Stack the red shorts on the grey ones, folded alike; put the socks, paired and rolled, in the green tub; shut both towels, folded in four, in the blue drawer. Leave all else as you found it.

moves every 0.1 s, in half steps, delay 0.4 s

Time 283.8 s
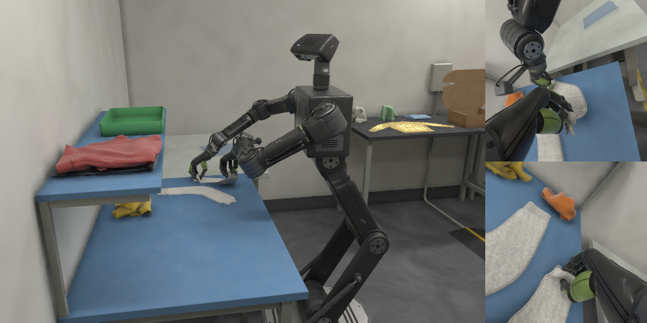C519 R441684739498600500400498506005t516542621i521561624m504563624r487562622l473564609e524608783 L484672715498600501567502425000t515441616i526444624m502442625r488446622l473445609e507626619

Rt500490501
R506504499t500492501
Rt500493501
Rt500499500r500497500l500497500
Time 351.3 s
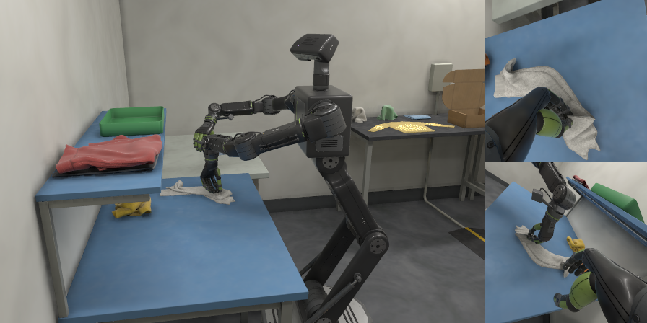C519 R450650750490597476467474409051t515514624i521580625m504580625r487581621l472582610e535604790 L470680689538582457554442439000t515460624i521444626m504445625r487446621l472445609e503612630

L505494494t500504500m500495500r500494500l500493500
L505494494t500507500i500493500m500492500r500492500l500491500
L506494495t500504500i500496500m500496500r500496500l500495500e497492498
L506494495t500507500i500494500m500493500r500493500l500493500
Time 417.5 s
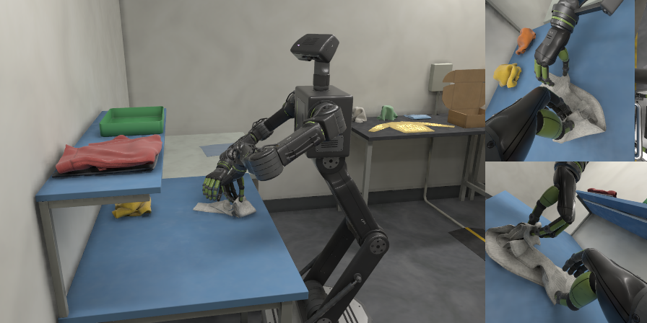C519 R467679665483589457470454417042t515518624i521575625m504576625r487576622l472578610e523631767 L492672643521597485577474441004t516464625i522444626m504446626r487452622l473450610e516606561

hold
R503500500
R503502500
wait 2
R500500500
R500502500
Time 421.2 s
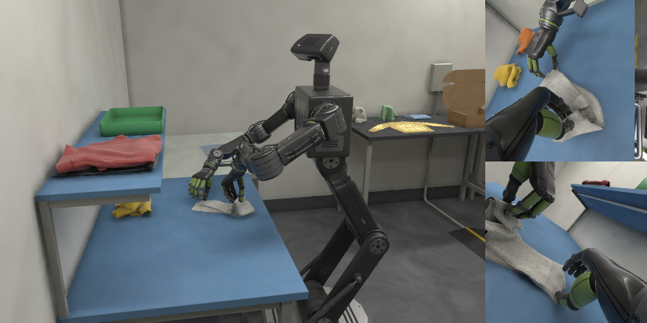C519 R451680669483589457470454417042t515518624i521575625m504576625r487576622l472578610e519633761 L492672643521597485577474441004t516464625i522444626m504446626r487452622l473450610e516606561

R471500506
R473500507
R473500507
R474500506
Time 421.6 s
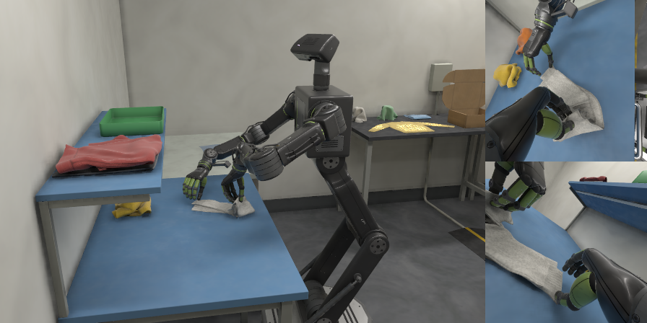C519 R444680671483589457470454417042t515518624i521575625m504576625r487576622l472578610e517634757 L492672643521597485577474441004t516464625i522444626m504446626r487452622l473450610e516606561

R485500504
R496500502
hold
Rt500498501
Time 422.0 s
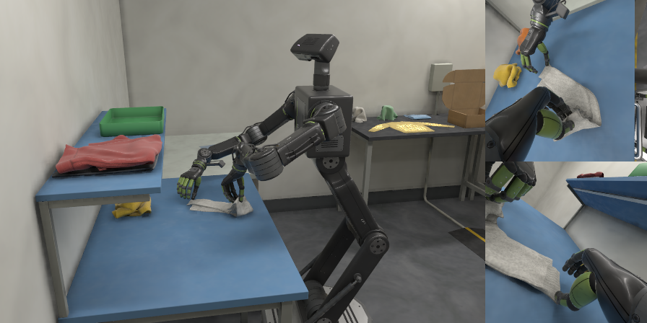C519 R438680672483589457470454417042t515518624i521575625m504576625r487576622l472578610e514634753 L492672643521597485577474441004t516464625i522444626m504446626r487452622l473450610e516606561

hold
R501500498
R499502492
R497502483
R498502479
R499502477
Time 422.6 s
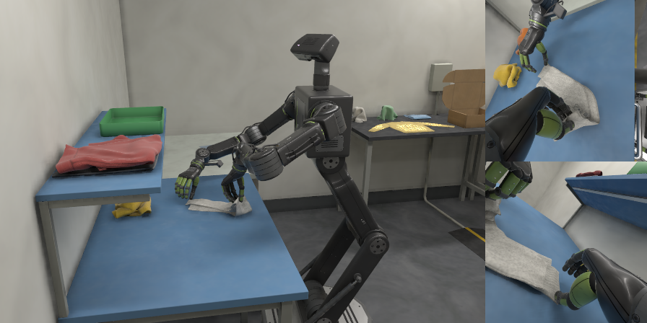C519 R436680672483589457470454417042t515518625i521575625m504576625r487576622l472578610e513634752 L492672643521597485577474441004t516464625i522444626m504446626r487452622l473450610e516606561

R499502477t500498500
R500502480
R502502487
hold
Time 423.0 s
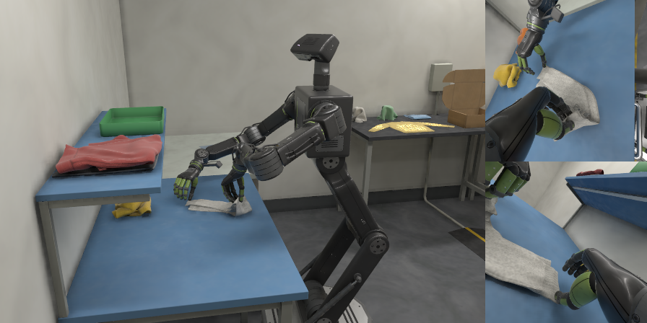C519 R435680669483589457470454416042t515518625i521575625m504576625r487576622l472578610e512634749 L492672643521597485577474441004t516464625i522444626m504446626r487452622l473450610e516606561

hold
Rt501498500
R503498500
R505476504e497486515
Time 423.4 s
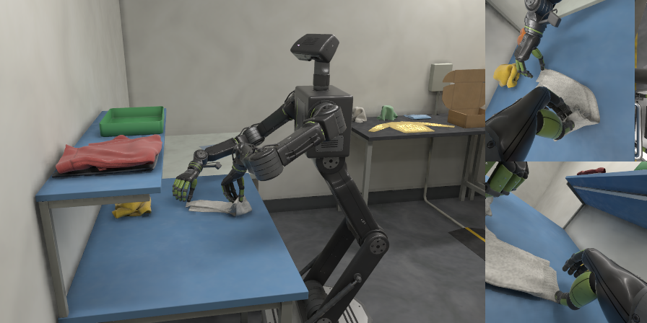C519 R435680666483589457470454416042t514518625i521575625m504576625r487576622l472578610e511634747 L492672643521597485577474441004t516464625i522444626m504446626r487452622l473450610e516606561

R508454513e497476532
R515454523t500501500e505480541
R527468532e516488543
R535476540e524490549
R540478546e530488554 L503496500498500499500
R548484550e538488557 L503492500490500490500
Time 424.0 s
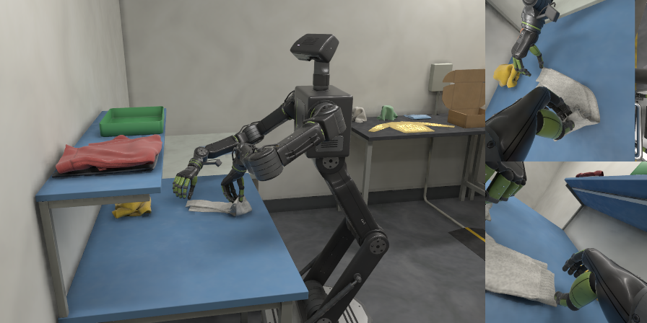C519 R435677666483589457470454416043t515517625i521575625m504576625r487576622l472578610e510631751 L492672643521597485577474441004t516464625i522444626m504446626r487452622l473450610e516606561

R551486552 L502486497481502479500
R551492552 L502484497478504472500
R548494550 L503484500478504472500
R548496547498500499500 L504488498480502473500
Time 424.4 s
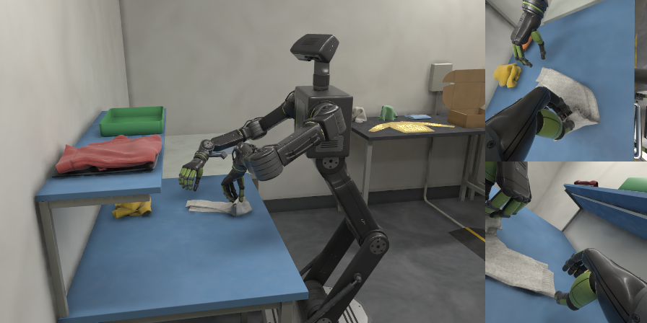C519 R442670676482589457470454417042t515518625i521575625m504576625r487576622l472578610e515628762 L492672643521596484576473441004t516464625i522444626m504446626r487452622l473450610e516606561

R547498544497500500500 L502490497480502473500
R547500541497498500500 L502492497477502474500
R548500540497498500500 L504494498477504474500
R550502541497500500500 L504496498477502474500
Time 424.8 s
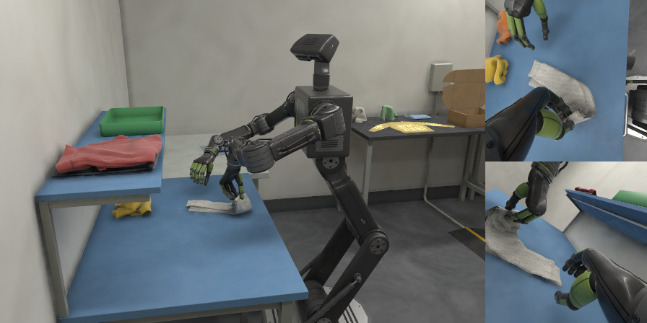C519 R453668687482589457470454417042t515518625i521575625m504576625r487576622l472578610e526625774 L493669642538587470568451446004t516464625i522444626m504446626r487452622l473450610e509602569

R546504538497500500500 L501498498477502474500
R528502523 L501498498477502474500
L502500497480502473500
L502500497479502475500
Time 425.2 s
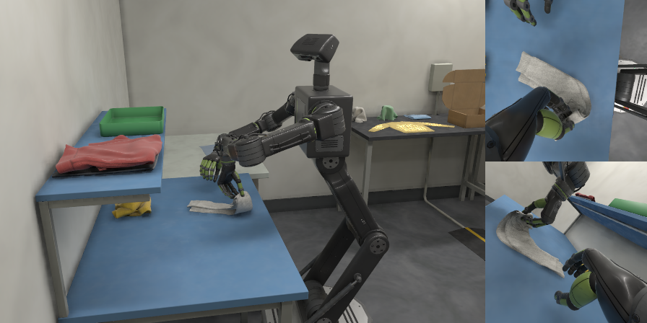C519 R463668697482587455470452418042t515518625i521575625m504576625r487576622l472578610e536623782 L494667641554572455555430454004t516464625i521444626m504446626r487452622l473450610e503601579

L501500498477502474500
L503502500477502474500e490508565
L503502500480502476500e492500559
L503500500488502486500
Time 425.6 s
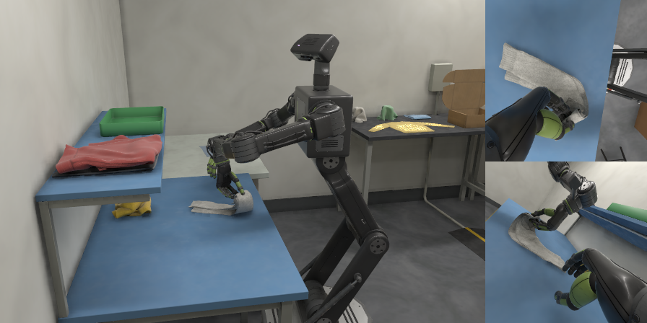C519 R469669702482587454470450418042t515518625i521575625m504576625r487576622l472578610e543621786 L494666640566551444539414467004t516464625i521445626m504446626r487452622l473450610e500602590

hold
hold
R502498497
hold
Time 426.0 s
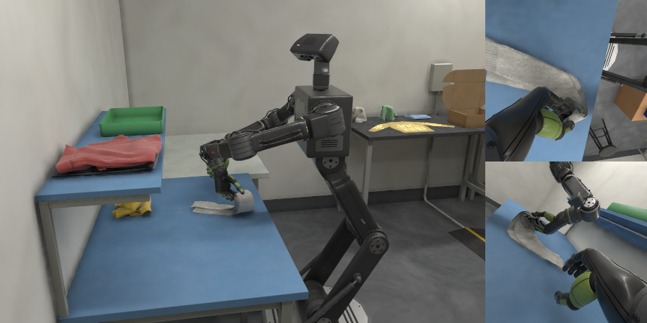C519 R469669702482587454470450418042t515518625i521575625m504576625r487576622l472578610e543621786 L495666640573527437520404482004t516464625i521445626m504446626r487452622l473450610e498603603

L501498498500500500500
hold
R503500500
hold
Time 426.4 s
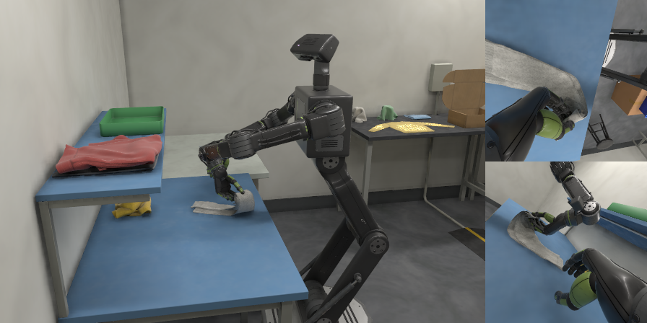C519 R469669702482587454470451418042t515518625i521575625m504576625r487576622l472578610e543621786 L495666640573524436518403484004t516464625i521445626m504446626r487452622l473450610e498604604

hold
hold
L504510498497502498500
L504520498495506494500
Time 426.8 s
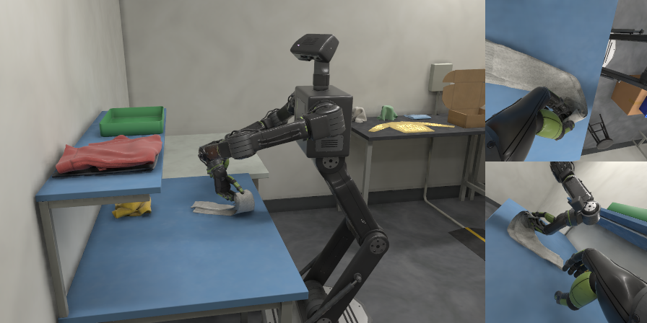C519 R469670702482587454470450418042t515518625i521575625m504576625r487576622l472578610e543622786 L495666640573524436518403484004t516464625i521445626m504446626r487452622l473450610e497604604

L504524498495506494500
L504524498496506495500
L509524494497506498500
L511520491498506499500
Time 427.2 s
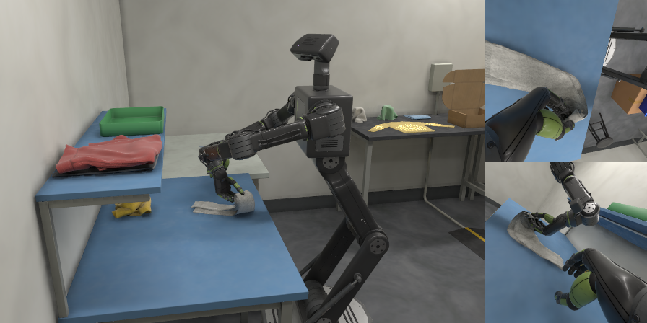C519 R469670702482587454470450418042t515518625i521575625m504576625r487576622l472578610e543622786 L495667640572522435517402485004t516464625i521445626m504446626r487452622l473450610e498604605

L510512493
hold
hold
hold
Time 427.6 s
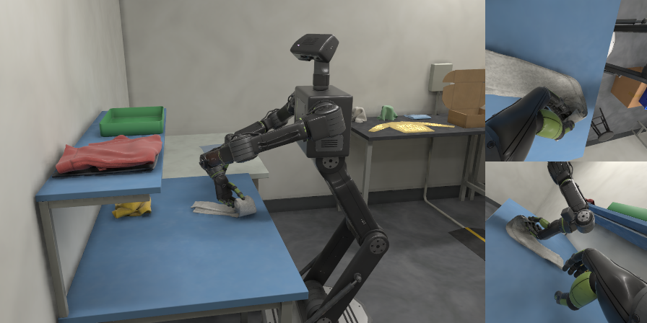C519 R469670702482587454470450418042t515518625i521575625m504576625r487576622l472578610e543622786 L496673639570517431512402488004t516464625i521445626m504446626r487452622l473450610e499608610

L504488495510504510500
L505480494522506521500
L505478489527506524500
L507480487525508523500e501468437
L508480489525508523500e506468437
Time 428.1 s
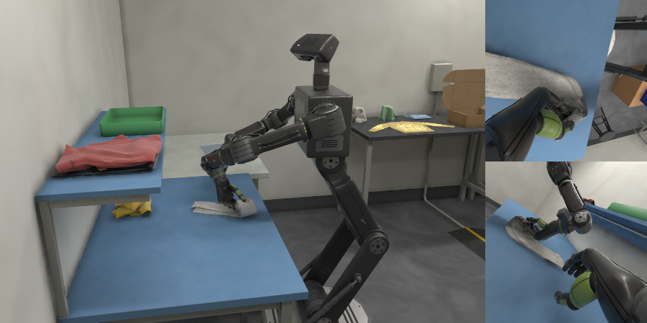C519 R469670702482587454470450418042t515518625i521575625m504576625r487576622l472578610e543622786 L496674639569517430512402487004t516464625i521445626m504446626r487452622l473450610e499609609

L508484489525506523500
L507488487526506522500
L508492486526506522500
L509494484528506520500
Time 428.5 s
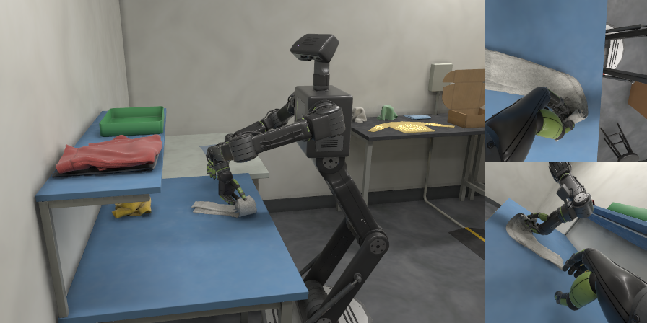C519 R469670702482587454470450418042t515518625i521575625m504576625r487576622l472578610e543622786 L497671637560541431527409469004t516464625i521445626m504446626r487452622l473450610e499603596

L508494481528506520500
L510496480528506520500
L510498480529506518500
L510498480529506518500
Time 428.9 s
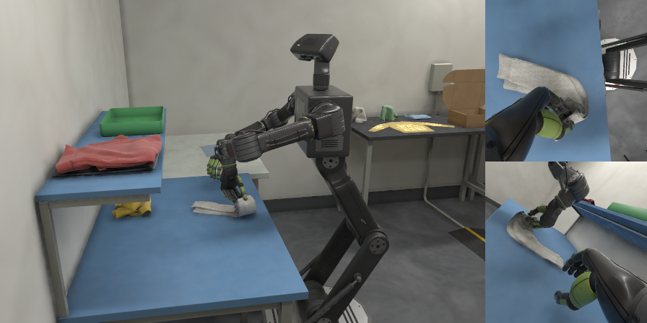C519 R469670702482587454470450418042t515518625i521575625m504576625r487576622l472578610e543622786 L497669636550561438538420453003t516464625i521445626m504446626r487452622l473450610e502599581

L509498477529506521500
L509500477529508521500
L510502475528508520500
L510502475528506520500
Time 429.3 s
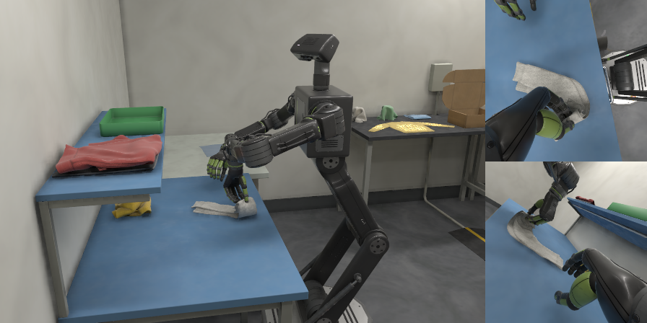C519 R469670702482587454470450418042t515518625i521575625m504576625r487576622l472578610e543622786 L499669632535581453546441434003t516464625i521445626m504446626r487452622l473450610e510599566

L509502477529506518500
L509504477530506517500
L509508474530506517500
L510510473530506517500
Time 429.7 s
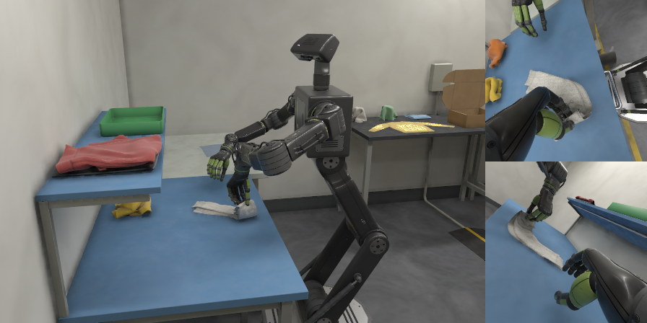C519 R469670702482587454470450418042t515518625i521575625m504576625r487576622l472578610e543622786 L500670628519594470550465421003t516464625i521445626m504446626r487452622l473450610e523600552

L512512474533508516500
L510514475533508516500
L509516477531506515500
L506514482525504513500
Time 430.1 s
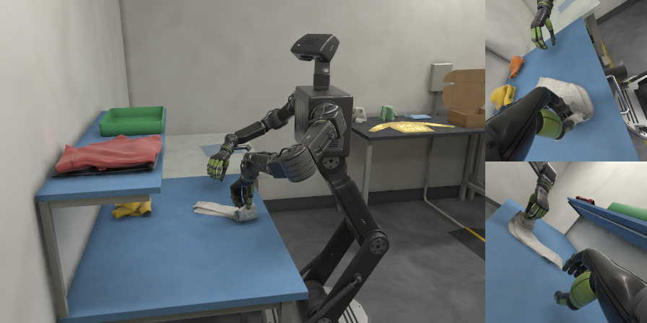C519 R469670702482587454470450418042t515518625i521575625m504576625r487576622l472578610e543622786 L501672624505600492549490413003t516463625i521445626m504446626r487452622l473450610e540600541

L503512485519504511500
L504510488517504510500
L504512488517504510500
L505514489520504510500
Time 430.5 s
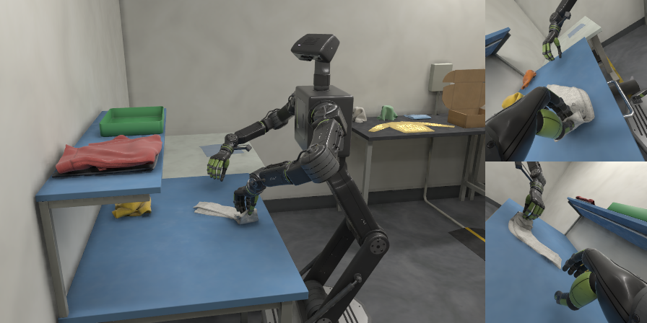C519 R469670702482587454470451418042t515518625i521575625m504576625r487576622l472578610e543622786 L502675619494599516543517412003t516463625i521445626m504446626r487452622l473450610e554598535

L504514488522504511500
L503516490525504513500
L503520490529504514500
L503516492523504512500e525546513
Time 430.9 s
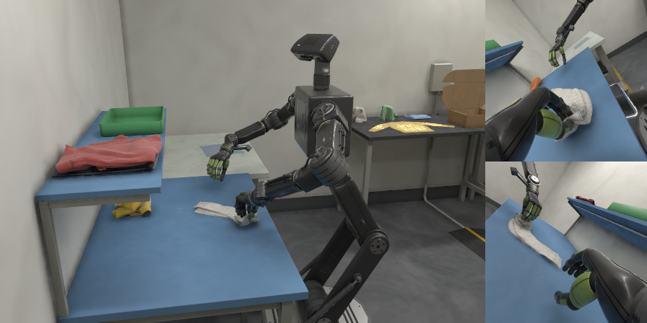C519 R469670702482587454470451418042t515518625i521575625m504576625r487576622l472578610e543622786 L503678617487595529540532414003t515463625i521445626m504446626r487452622l473450610e560601534

L501506496511502508500
L503500500503500502500
hold
hold
